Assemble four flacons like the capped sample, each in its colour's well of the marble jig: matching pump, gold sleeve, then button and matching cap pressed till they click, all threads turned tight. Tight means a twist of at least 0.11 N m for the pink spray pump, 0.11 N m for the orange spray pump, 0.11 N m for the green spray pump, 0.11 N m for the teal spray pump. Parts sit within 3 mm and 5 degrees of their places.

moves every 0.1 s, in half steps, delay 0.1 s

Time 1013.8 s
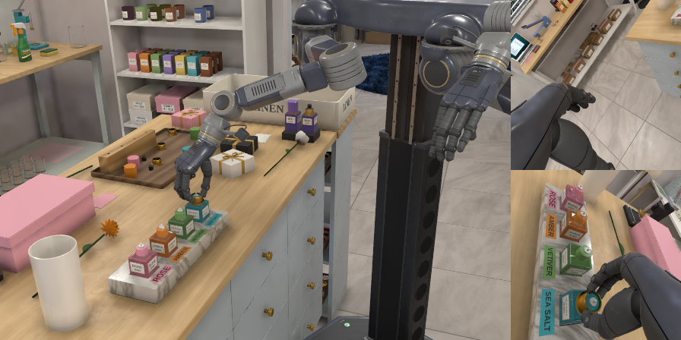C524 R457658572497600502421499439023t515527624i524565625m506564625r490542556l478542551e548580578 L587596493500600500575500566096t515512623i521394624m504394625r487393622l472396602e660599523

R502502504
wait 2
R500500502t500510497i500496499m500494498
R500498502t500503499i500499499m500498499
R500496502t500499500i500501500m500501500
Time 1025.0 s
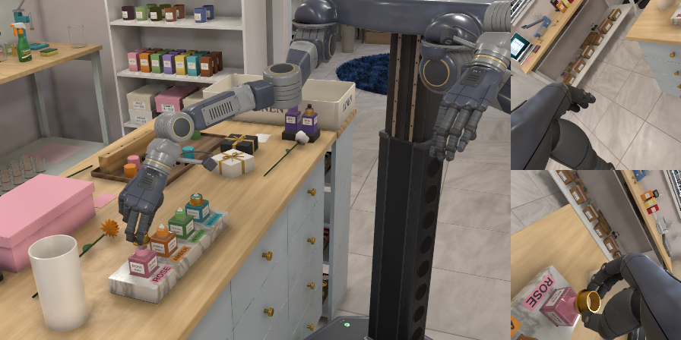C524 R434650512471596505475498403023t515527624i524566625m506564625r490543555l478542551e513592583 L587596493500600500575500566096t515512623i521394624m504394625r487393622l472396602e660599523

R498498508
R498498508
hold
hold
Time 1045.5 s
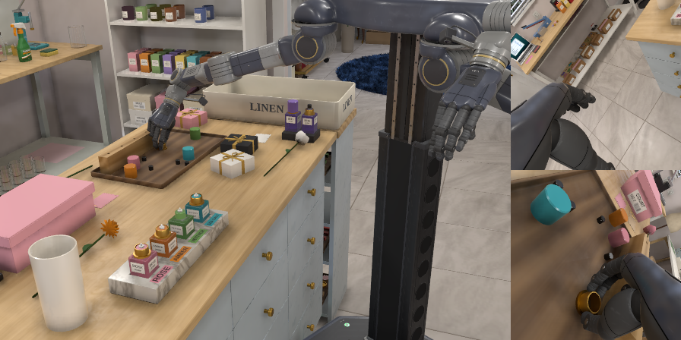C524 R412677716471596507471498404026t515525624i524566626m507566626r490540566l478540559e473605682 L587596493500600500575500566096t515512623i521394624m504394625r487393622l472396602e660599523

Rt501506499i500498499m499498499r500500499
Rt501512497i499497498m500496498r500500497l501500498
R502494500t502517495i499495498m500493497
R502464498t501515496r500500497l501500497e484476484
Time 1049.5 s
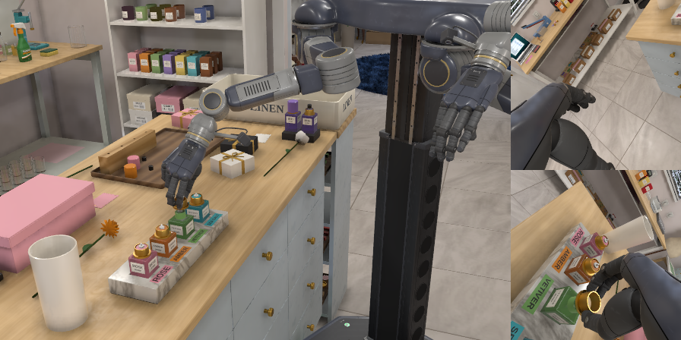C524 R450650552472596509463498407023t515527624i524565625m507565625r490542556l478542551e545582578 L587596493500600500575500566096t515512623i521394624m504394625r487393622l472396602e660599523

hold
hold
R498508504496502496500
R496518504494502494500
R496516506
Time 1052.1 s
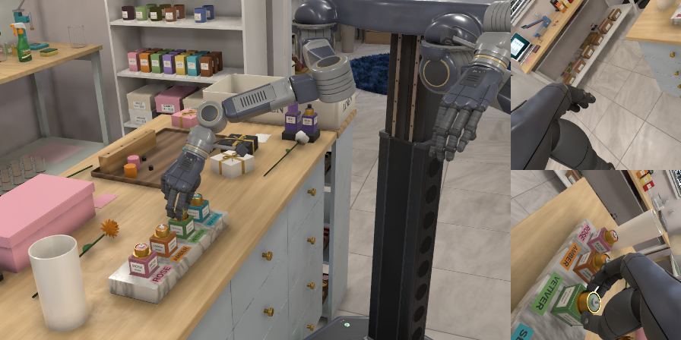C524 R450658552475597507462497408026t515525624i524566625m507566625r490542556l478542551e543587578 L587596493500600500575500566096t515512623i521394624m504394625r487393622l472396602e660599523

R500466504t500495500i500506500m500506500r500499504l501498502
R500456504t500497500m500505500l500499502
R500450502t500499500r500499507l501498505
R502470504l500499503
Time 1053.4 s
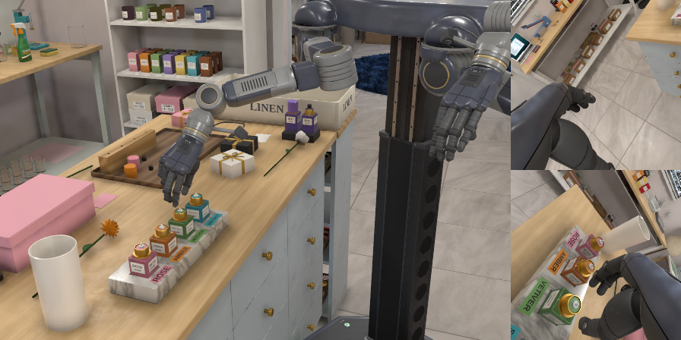C524 R450647552475597507462497408043t515516626i523579627m506568623r490540566l478539559e544581578 L587596493500600500575500566096t515512623i521394624m504394625r487393622l472396602e660600522

Rt500476497i494522496m501481456
Rt500485497i495512497m501493471
Rm500498490
Rm500500496
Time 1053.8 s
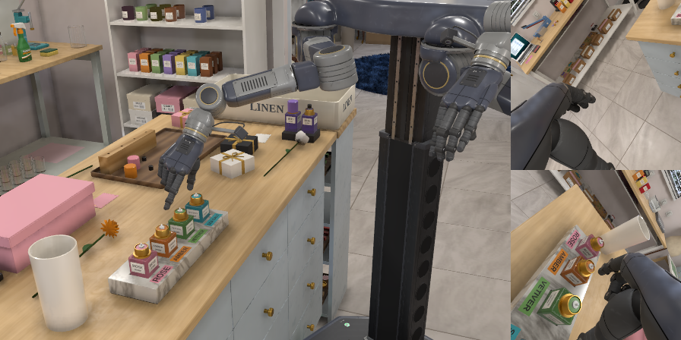C524 R450648552475597507462497408070t515489623i516606624m506544577r490540566l479540559e544581578 L587596493500600500575500566096t515512623i521394624m504394625r487393622l472396602e660600522

hold
R500490516t500513502i500492502
R497476540500500498500t500517502i500489502
R493472572498500496500t500515501i500488501
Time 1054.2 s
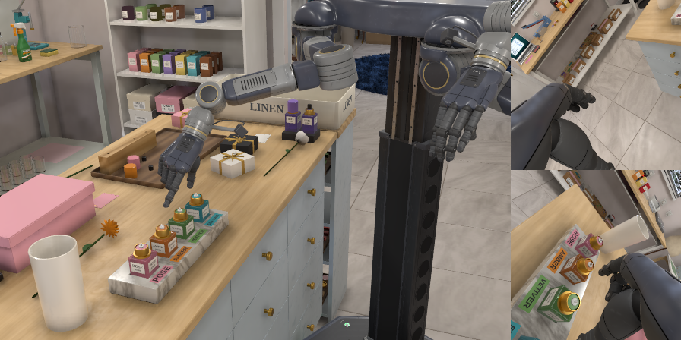C524 R450646554475597507462497407063t515494624i515601625m506544574r490540566l479540559e544580578 L587596492500600500575500566096t515512623i521394624m504394625r487393622l472396602e660600522

R490480606498500496500t500510500i500488500e466478501
R488490624498500494500t500509500i500490500e452482501
R487496630498500492500t500513500i500489500e436494503
R487500632496500492500i500489500e420492508
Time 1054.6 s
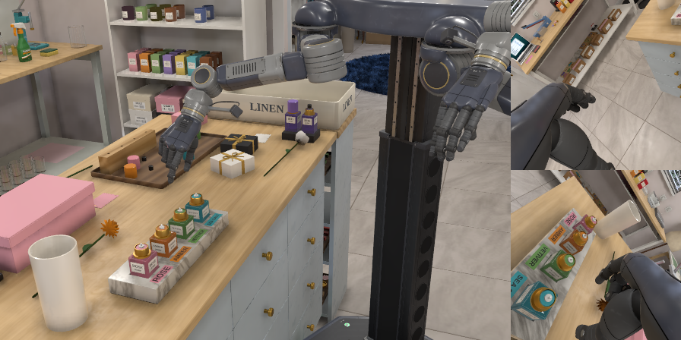C524 R447642577478597506462497408040t515510625i515586626m506544574r490540566l479540559e537576578 L587596493500600500575500566096t515512623i521394624m504394625r487393622l472396602e660600522

R487502632496502492500t500509500i500489500e410496514
R487500632498502492500t500508500i500488500e400500524
R487498632498502490500t500509500i500488500e393500534
R487500632496502490500t500501499i500496499e387506546
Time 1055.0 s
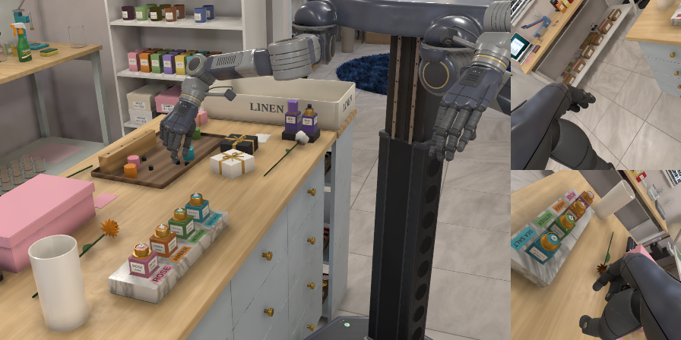C524 R445642606484599503461497408021t515522625i515572626m506544574r490540566l479540559e518575581 L587596493500600500575500566096t515512623i521394624m504394625r487393622l472396602e660600522

R487500632496500490500t501508498i501491498m500500498r500500499l500500499e383512562
R487500632498500490500t500501499i500497499m500500501r500500501l500500501e391512570
R487500632498502490500t501507499i501493499m500500499r500500499l500500499e396516584
R489504632496502492500t501509498i501491498m500500497r500500497l500500498e402496600
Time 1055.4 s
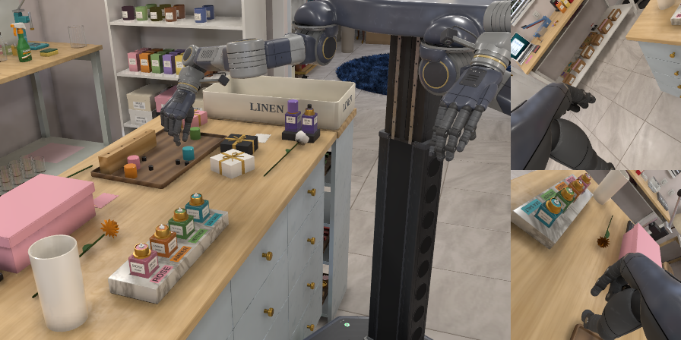C524 R442642634491600501460498408012t515527624i516564624m506544574r490540566l479539559e492577594 L587596493500600500575500566096t515512623i521394624m504394625r487393622l472396602e660600523

R489512632496502492500t501512497i501489497r500500497l501500497e412488610
R488526626498502494500t500497501i499504501m500500502r500500501l500500501e426488619
R490546620498500494500i498509503e440510615
R492568600t499492503m500500502e456542599
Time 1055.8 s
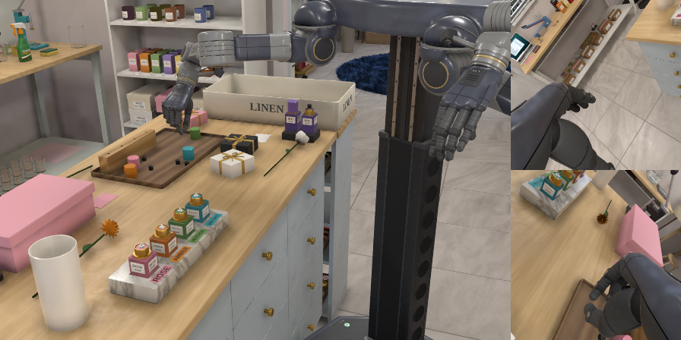C524 R439647662497600498459497409003t516533623i516559624m506543572r490540564l479539558e473576618 L587596493500600500575500566096t515512623i521394624m504394625r487393622l472396602e660600523

R495590574500502498500m500500501e475556574
R497592546e487556550
R500576522e495546528
R502548506
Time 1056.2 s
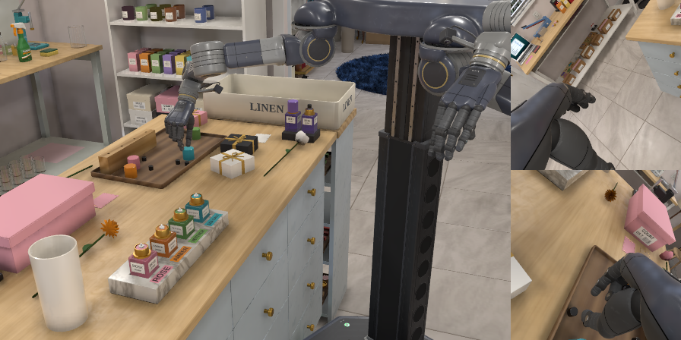C524 R438666676499600498459498409012t515528625i515565626m506544574r490540566l478540559e466587636 L587596493500600500575500566096t515512623i521394624m504394625r487393622l472396602e660600522

R502520500
hold
R502498502
hold
R502508502
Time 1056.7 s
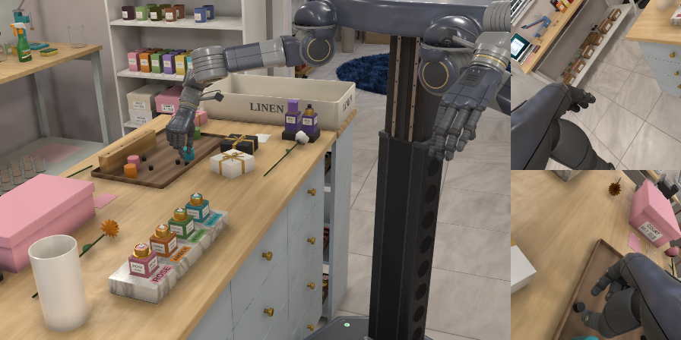C524 R438670676499600498459498409012t515528625i515565626m506544574r490540566l478540559e466591638 L587596493500600500575500566096t515512623i521394624m504394625r487393622l472396602e660600522

R502524502e502512506
R502534502e502514510
R500534502500500500500e502516508
R502526500e500514508
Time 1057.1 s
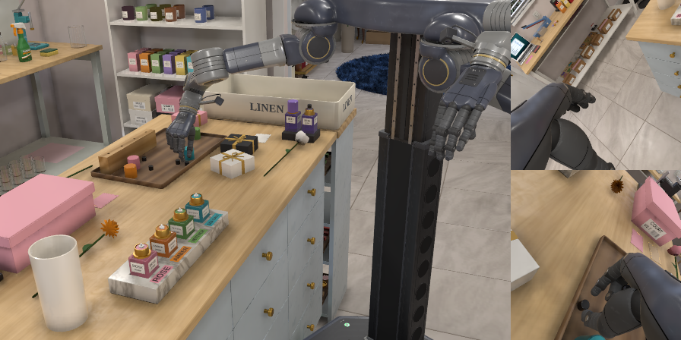C524 R438676676499600498459498409012t515528625i515565626m506544574r490540566l478540559e466594640 L587596493500600500575500566096t515512623i521394624m504394625r487393622l472396602e660599523

R502510500e500506502
hold
hold
hold
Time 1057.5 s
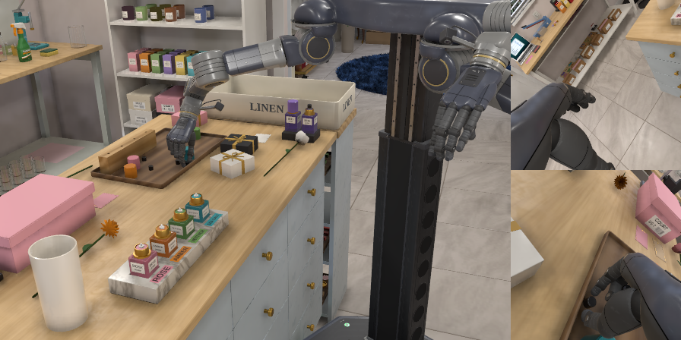C524 R438678676499600498459498409011t515528625i515565626m506544574r490540566l478540559e466594640 L587596493500600500575500566096t515512623i521394624m504394625r487393622l472396602e660599523

hold
hold
R502500500
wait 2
R502498500
hold
Rt500507500i501494500
hold
Rt500507500i501493500
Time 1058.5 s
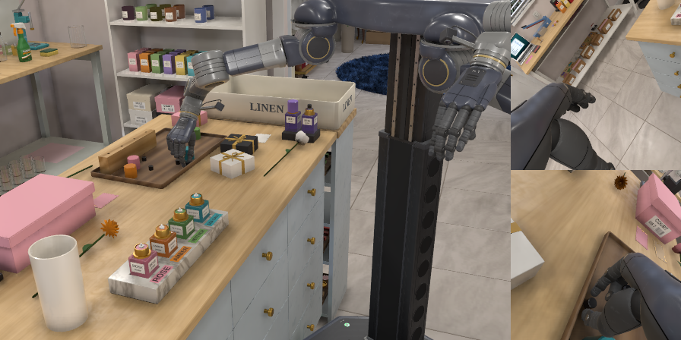C524 R438678676499600498459498409007t515531625i515563626m506544574r490540566l478540559e466594640 L587596493500600500575500566096t515512623i521394624m504394625r487393622l472396602e660599523

Rt500506500i501494500
Rt500504498i500495498
Rt501508497i501492497m500500497r500501498l501500498
R502482500r500500497
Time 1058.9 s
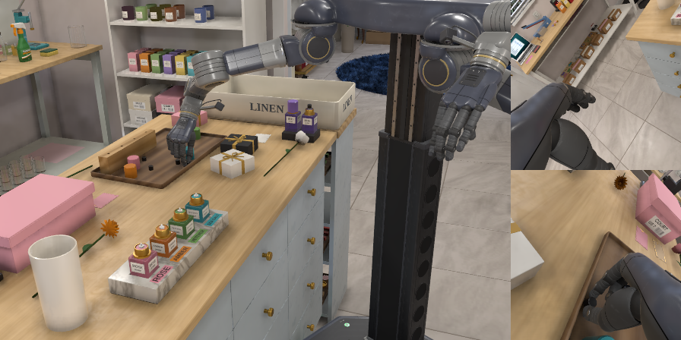C524 R438678676499600498459498409003t515533625i516559626m506544574r490540566l478540559e466594640 L587596493500600500575500566096t515512623i521394624m504394625r487393622l472396602e660599523

R502450498t501510498i502491498m500500497l501500497
R504420488i501491498m500500497r500500497e501450470
R507398470m500500497r500500497l500500498e505432456
R511394446500502500500
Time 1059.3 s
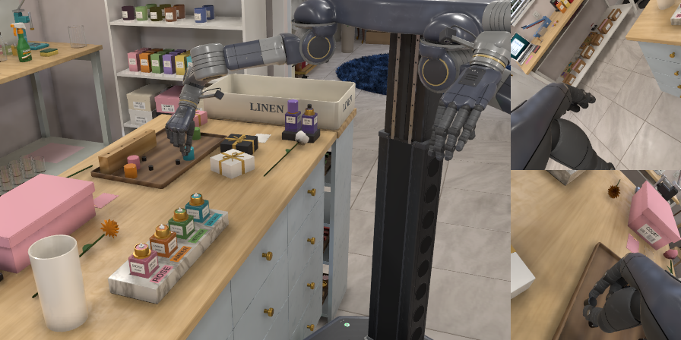C524 R439665674499600498459498409002t515534625i516559626m506544570r490540562l479540556e466588636 L587596493500600500575500566096t515512623i521394624m504394625r487393622l472396602e660599523

R518408420500504500500m500500497r500500497l500500498
R520432398500506498500e548446399
R520456384498506498500e562454393
R522476378498508500500m500500497r500501499l500501499e574462399
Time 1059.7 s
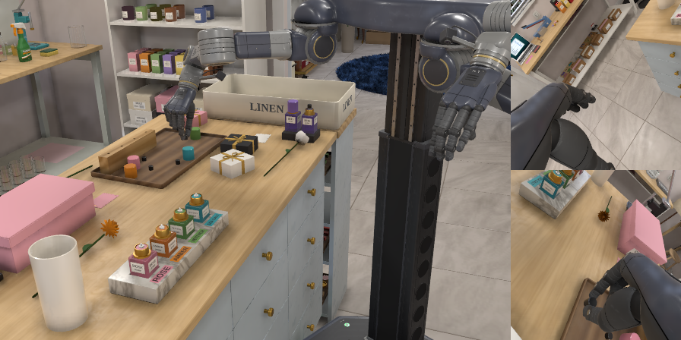C524 R442647655499600499455498411002t515534625i516559626m506544567r490540559l479540554e473575618 L587596493500600500575500566096t515512623i521394624m504394625r487393622l472396602e660599523

R524492376500508500500e588470400
R524498374500508498500e598476408
R522498374498510500500t500509497r500501499l500501499e604474422
R524500374498510500500e611474432
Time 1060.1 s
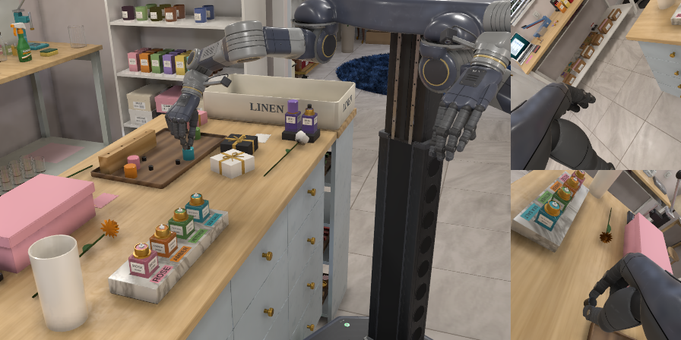C524 R447645626499600499450498414002t515534625i516559626m507544565r490541558l478541553e492568596 L587596493500600500575500566096t515512623i521394624m504394625r487393622l472396602e660599523

R524500374500508500500e615478444
R522500374500508500500e611484458
R522500376500508500500e607486470
R522502378500508500500e596492480
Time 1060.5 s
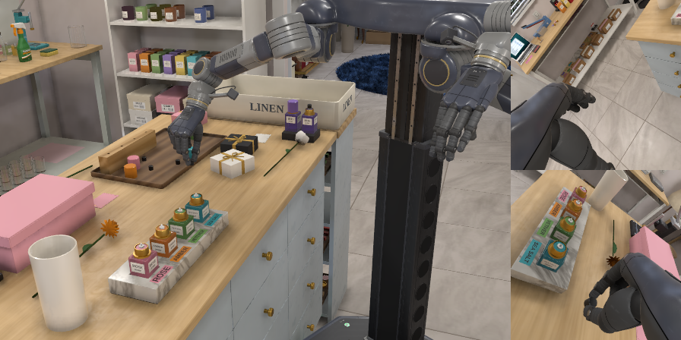C524 R453645598499600499444499417002t515534625i516559626m507544565r490542558l478541552e517563584 L587596492500600500575500566096t515512623i521394624m504394625r487393622l472396602e660599523

R520506384498506502500e590522480
R518514404498504502500e566536485
R513526436
R507524466500502500500
